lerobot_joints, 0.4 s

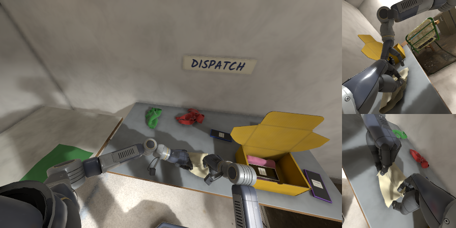R joints 23 -3 -27 111 14 -75 -24, 419 -121 42, 0 1 -100, 88 48 0, 18, tips 15 24 124, 15 70 126, 6 43 75, -10 40 66, -21 39 59. L joints 48 49 -103 83 119 -42 -85, 408 -21 46, 1 -47 -88, -2 88 -47, 0, tips 15 -47 123, 16 -62 125, 7 -45 63, -10 -43 56, -22 -42 51. Torso joints 614. Base. Head 10 42. Camera 115 15 682, 73 13 -67, 17 -98 0
{"right_j1.pos": 22.8, "right_j2.pos": -2.6, "right_j3.pos": -26.7, "right_j4.pos": 110.8, "right_j5.pos": 14.3, "right_j6.pos": -74.6, "right_j7.pos": -24.4, "right_grip.pos": 18, "right_thumb_x.pos": 15.0, "right_thumb_y.pos": 24.2, "right_thumb_z.pos": 123.9, "right_index_x.pos": 14.8, "right_index_y.pos": 69.9, "right_index_z.pos": 125.7, "right_middle_x.pos": 6.5, "right_middle_y.pos": 43.5, "right_middle_z.pos": 74.8, "right_ring_x.pos": -9.7, "right_ring_y.pos": 40.0, "right_ring_z.pos": 66.4, "right_little_x.pos": -21.3, "right_little_y.pos": 39.3, "right_little_z.pos": 59.3, "left_j1.pos": 47.9, "left_j2.pos": 49.3, "left_j3.pos": -103.3, "left_j4.pos": 82.5, "left_j5.pos": 118.5, "left_j6.pos": -41.8, "left_j7.pos": -84.5, "left_grip.pos": 0, "left_thumb_x.pos": 14.5, "left_thumb_y.pos": -47.0, "left_thumb_z.pos": 122.9, "left_index_x.pos": 15.6, "left_index_y.pos": -62.1, "left_index_z.pos": 124.9, "left_middle_x.pos": 6.9, "left_middle_y.pos": -45.2, "left_middle_z.pos": 62.5, "left_ring_x.pos": -10.0, "left_ring_y.pos": -43.1, "left_ring_z.pos": 56.0, "left_little_x.pos": -21.9, "left_little_y.pos": -42.1, "left_little_z.pos": 50.9, "t1.pos": 614.3, "forward.pos": 0.0, "left.pos": 0.0, "turn_left.pos": 0.0, "pan.pos": 10.0, "tilt.pos": 42.1}

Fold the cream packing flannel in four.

{"right_j1.pos": 20.8, "right_j2.pos": -5.6, "right_j3.pos": -29.1, "right_j4.pos": 111.9, "right_j5.pos": 2.9, "right_j6.pos": -70.1, "right_j7.pos": -9.4, "right_grip.pos": 19, "right_thumb_x.pos": 15.2, "right_thumb_y.pos": 23.4, "right_thumb_z.pos": 124.6, "right_index_x.pos": 14.6, "right_index_y.pos": 69.5, "right_index_z.pos": 125.7, "right_middle_x.pos": 6.4, "right_middle_y.pos": 43.5, "right_middle_z.pos": 75.0, "right_ring_x.pos": -9.8, "right_ring_y.pos": 40.0, "right_ring_z.pos": 66.6, "right_little_x.pos": -21.1, "right_little_y.pos": 39.3, "right_little_z.pos": 59.3, "left_j1.pos": 47.9, "left_j2.pos": 49.3, "left_j3.pos": -103.3, "left_j4.pos": 82.5, "left_j5.pos": 118.5, "left_j6.pos": -41.8, "left_j7.pos": -84.5, "left_grip.pos": 0, "left_thumb_x.pos": 15.8, "left_thumb_y.pos": -52.8, "left_thumb_z.pos": 120.8, "left_index_x.pos": 16.6, "left_index_y.pos": -55.1, "left_index_z.pos": 122.9, "left_middle_x.pos": 6.9, "left_middle_y.pos": -45.2, "left_middle_z.pos": 62.5, "left_ring_x.pos": -10.1, "left_ring_y.pos": -42.6, "left_ring_z.pos": 55.7, "left_little_x.pos": -21.5, "left_little_y.pos": -42.1, "left_little_z.pos": 50.9, "t1.pos": 614.3, "forward.pos": -0.1, "left.pos": -0.2, "turn_left.pos": 0.0, "pan.pos": 10.0, "tilt.pos": 42.1}
